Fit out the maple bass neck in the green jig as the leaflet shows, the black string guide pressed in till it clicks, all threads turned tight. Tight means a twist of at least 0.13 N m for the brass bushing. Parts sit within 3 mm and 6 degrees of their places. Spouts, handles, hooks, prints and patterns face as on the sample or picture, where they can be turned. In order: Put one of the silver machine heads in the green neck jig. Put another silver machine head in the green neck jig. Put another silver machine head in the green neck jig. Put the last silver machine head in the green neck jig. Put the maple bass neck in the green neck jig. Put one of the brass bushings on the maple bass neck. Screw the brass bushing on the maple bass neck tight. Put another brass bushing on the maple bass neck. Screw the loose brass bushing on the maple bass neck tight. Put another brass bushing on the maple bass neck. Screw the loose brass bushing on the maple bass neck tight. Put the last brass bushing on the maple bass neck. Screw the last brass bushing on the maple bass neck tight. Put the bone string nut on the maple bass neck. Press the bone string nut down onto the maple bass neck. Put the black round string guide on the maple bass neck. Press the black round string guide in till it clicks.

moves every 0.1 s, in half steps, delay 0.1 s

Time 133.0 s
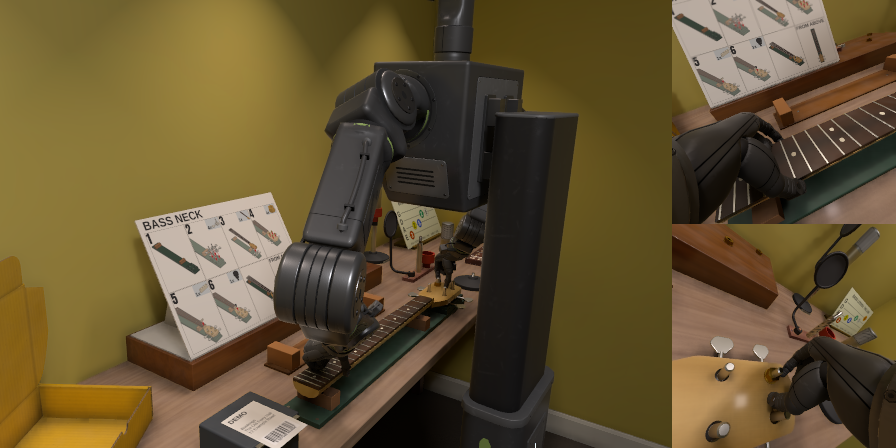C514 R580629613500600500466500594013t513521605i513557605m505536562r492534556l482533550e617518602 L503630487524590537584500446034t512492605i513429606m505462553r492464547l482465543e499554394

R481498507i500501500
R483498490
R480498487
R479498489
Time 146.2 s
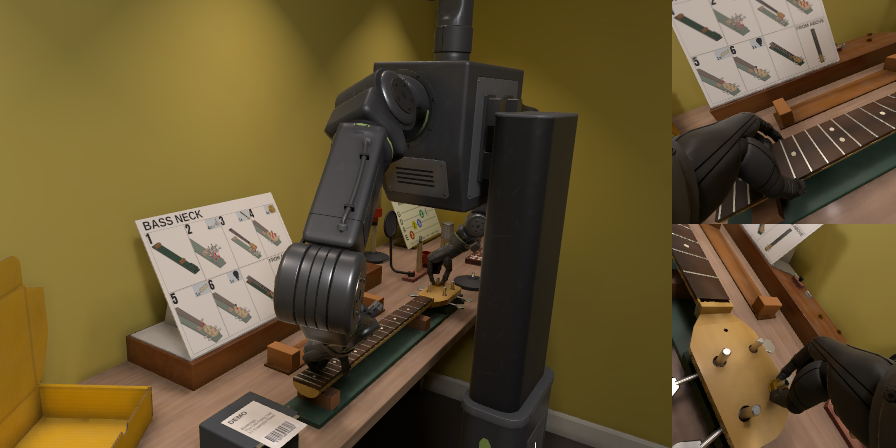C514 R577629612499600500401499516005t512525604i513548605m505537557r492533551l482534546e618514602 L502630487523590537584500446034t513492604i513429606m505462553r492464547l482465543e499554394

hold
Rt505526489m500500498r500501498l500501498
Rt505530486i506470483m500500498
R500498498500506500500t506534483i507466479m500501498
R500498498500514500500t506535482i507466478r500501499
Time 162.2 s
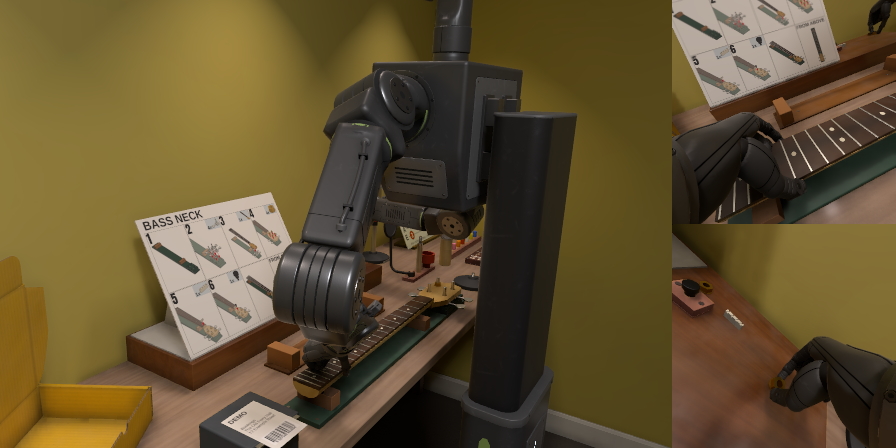C514 R505622635500600500417500555005t512527604i513552605m506537553r491534548l482534543e581572576 L502630487524590537584500446034t513492604i513429606m505462553r492464547l482465543e499554394

R638480450500548500500e602520408
R646484448500550500500e599516394
R650488447500552500500
R651490447500552500500
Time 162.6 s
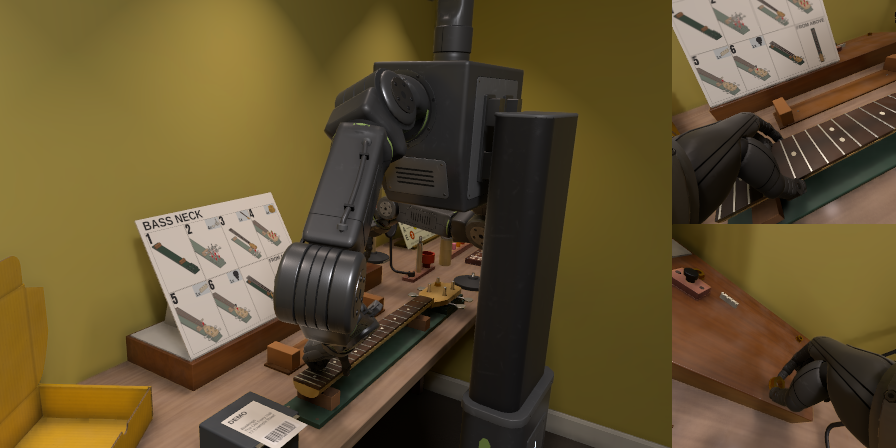C514 R523619629500600500431499572005t513527604i513552605m506537553r492535547l482535543e596575563 L503630487524590537584500446034t513492604i513429606m505462553r492464547l482465543e499554394

R651494447500552498500
R651496447500552498500
R653498446500554498500e570478387
R653502444500554498500e576464396
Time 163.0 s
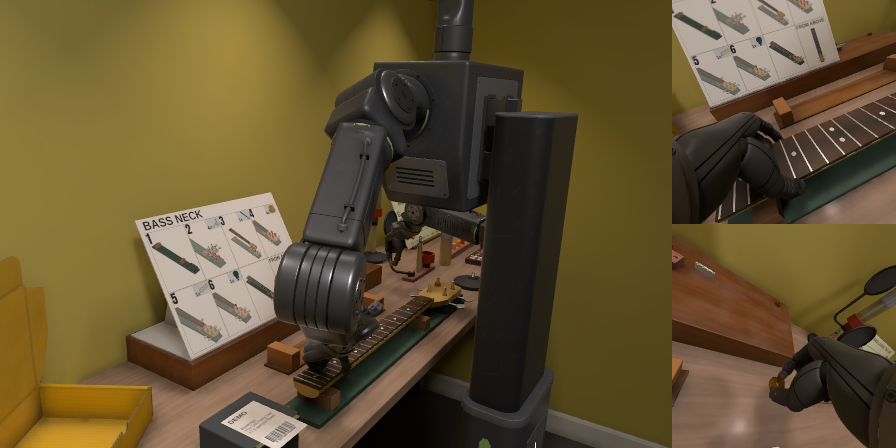C514 R548617620499600500456499590005t513527604i513552605m506537553r492535547l482535543e609575546 L503630487524590537584500446034t513492604i513429606m505462553r492464547l482465543e499554394

R653502444500554498500e587446412
R650504447500552500500e590434425
R640506450500548500500e580432432 L500498500
R625510455500544500500e568436445
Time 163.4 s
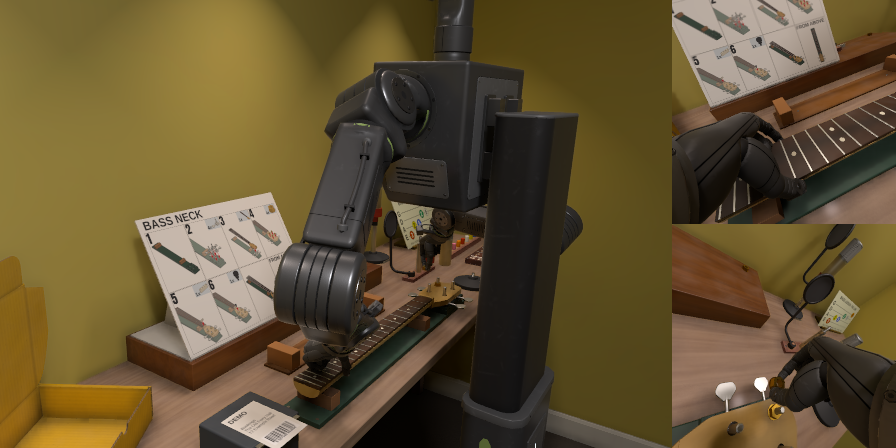C514 R571617611500600501482499598005t513527604i513552605m506537553r492535547l482535543e621569531 L503630487524590537584500446034t513492604i513429606m505462553r492464547l482465543e499554394

R596516465500534500500e553448464
R568522476500524498500e539460484
R538520486e524474496
hold
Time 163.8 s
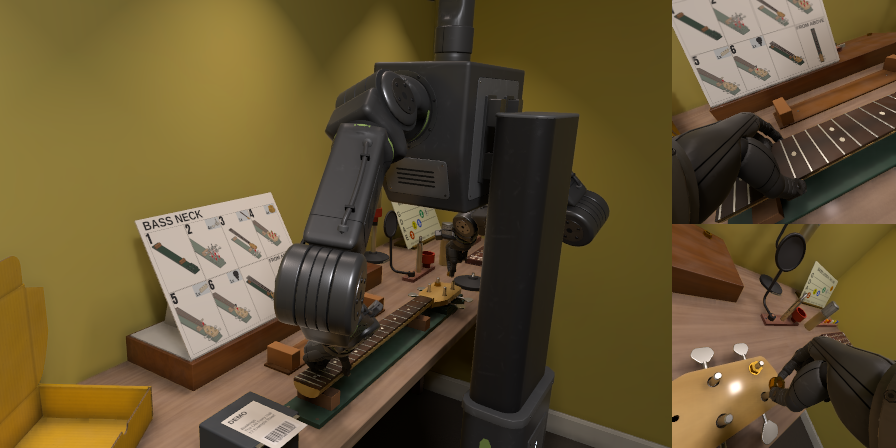C514 R586620606500600501500499600005t513527604i513552605m506537553r492535547l482535543e630560524 L503630487524590537584500446034t513492604i513429606m505462553r492464547l482465543e499554394

hold
R502502500
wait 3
Rt501511497i502489497r500501499
R499502502
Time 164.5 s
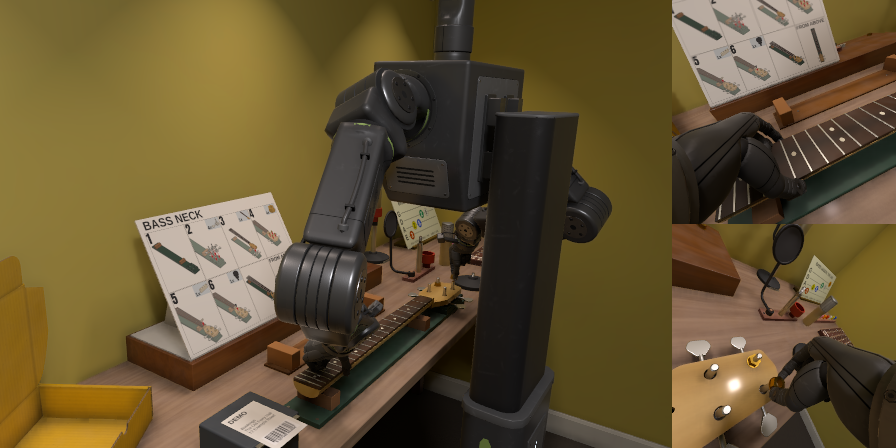C514 R587621605500600500501500600005t513527604i513552605m506537553r492535547l482535543e632558524 L503630487524590537584500446034t513492604i513429606m505462553r492464547l482465543e499554394

hold
hold
hold
hold
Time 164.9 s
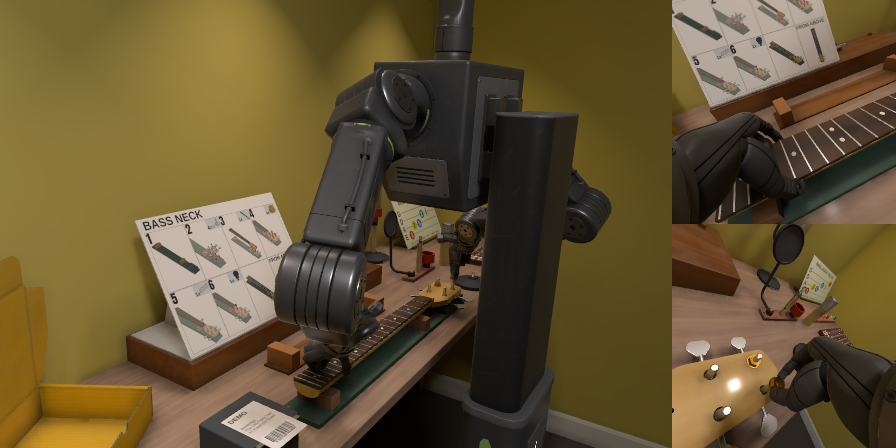C514 R587621606500600500501500600005t512527604i513552605m506537553r492536547l482535542e632558524 L503630487524590537584500446034t513492604i513429606m505462553r492464547l482465543e499554394

R500502500
R500506500
R500510500
R498514500
R498516500
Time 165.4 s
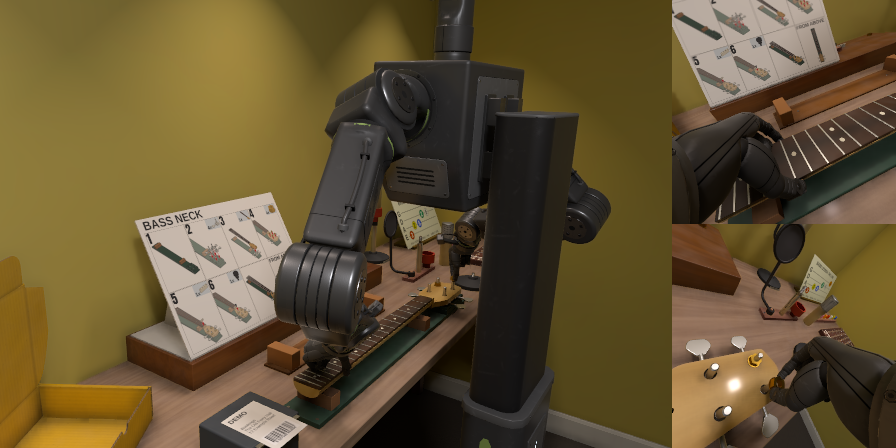C514 R587622606500600500501500600005t512527604i513552605m506537553r492536547l482535542e631559524 L503630487524590537584500446034t513492604i513429606m505462553r492464547l482465543e499554394

R498516500
R500516500
R500516500
R500516500
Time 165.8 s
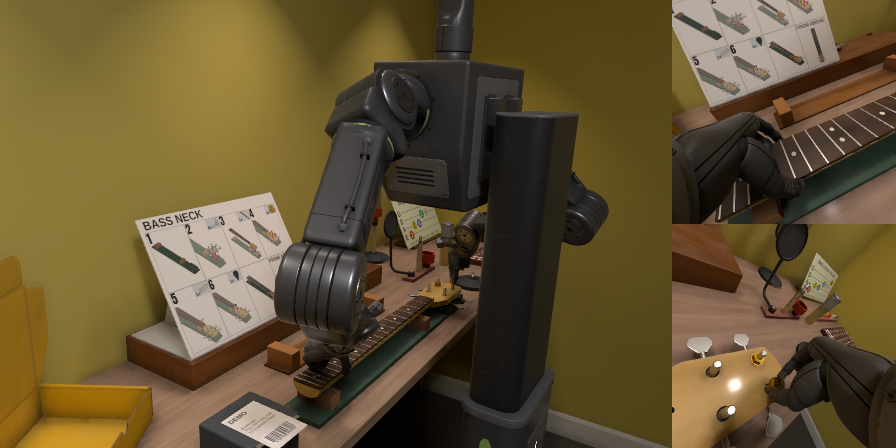C514 R587625606500600500501500600005t512527604i513552605m506537553r492536547l482535542e631560524 L503630487524590537584500446034t513492604i513429606m505462553r492464547l482465543e499554394

R500516500
R500516500
R500516500
R500512500
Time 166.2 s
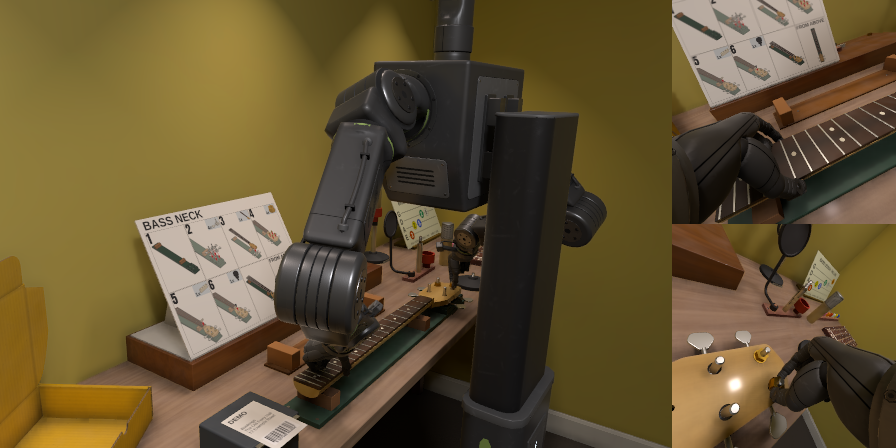C514 R587627606500600500501500600005t512527604i513552605m506537553r492536547l482535542e630560524 L503630487524590537584500446034t513492604i513429606m505462553r492464547l482465543e499554394

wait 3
R500502500t502509497i501492497
Rt500503499i500497499
Rt500499500i500501500
Rt500499500i500501500
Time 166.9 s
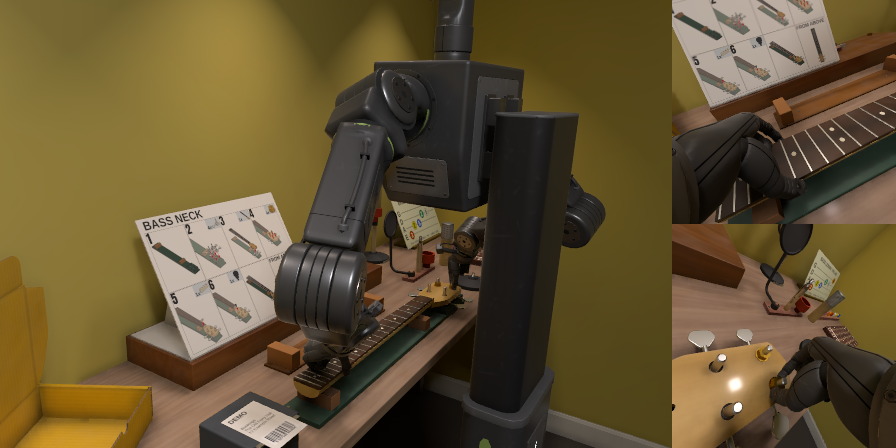C514 R587628606500600500501500600006t512526604i513553605m506537553r492536547l482535542e629561524 L503630487524590537584500446034t513492604i513429606m505462553r492464547l482465543e499554394

Rt500498500i500502500
Rt500497500i500502500
Rt500496500i500504500
Ri500503500m500500502r500500501l500500501
Rm500500505r500498505l500498504
Rm500499506r500499504l500499503
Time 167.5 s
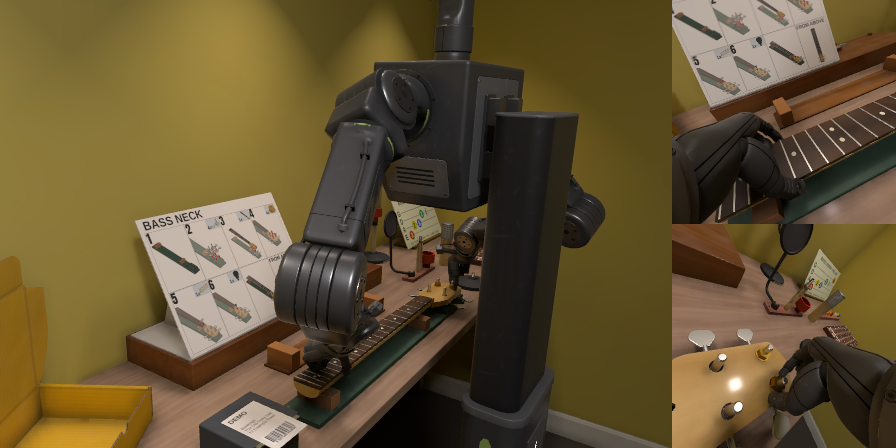C514 R587629606500600500501500600013t512522604i513558605m506537554r492536547l482535543e629561524 L503630487524590537584500446034t513492604i513429606m505462553r492464547l482465543e499554394

R498500499m500499506r500498504l501499505
R485500491m499500505r500499504
R475500482498502500500r500499504l501499503e498504499
R481498482r500500503l500499502
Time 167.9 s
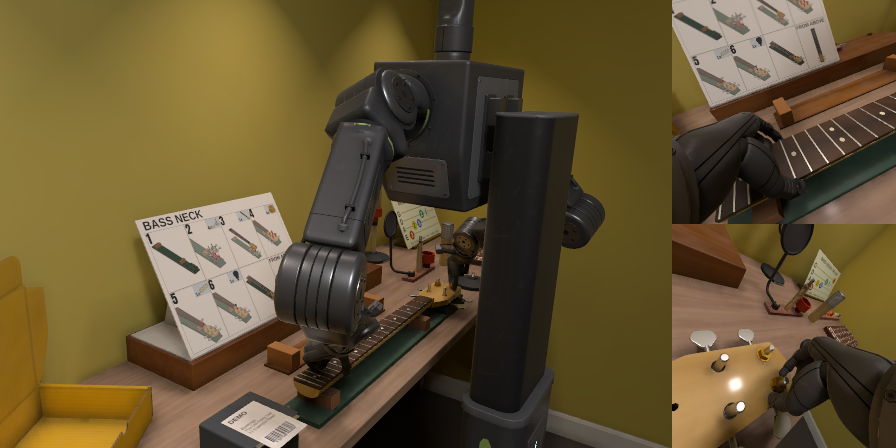C514 R587629605500600500501500600013t512521604i513558605m506536561r492534552l482533548e629561524 L503630487524590537584500446034t513492604i513429606m505462553r492464547l482465543e499554394

R497500488
R512498499i499499500l500500501
R521500503
R523500502
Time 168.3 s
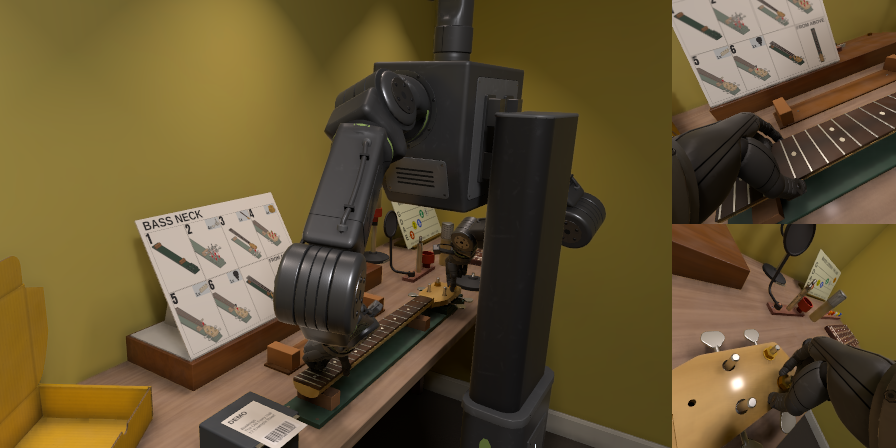C514 R585628603500600500502500600014t512521604i513559606m505537562r492534555l482533550e629561524 L503630487524590537584500446034t513492604i513429606m505462553r492464547l482465543e499554394

R524500496
R522500488i500497499
R518500489i500496499
R515500517i500495499
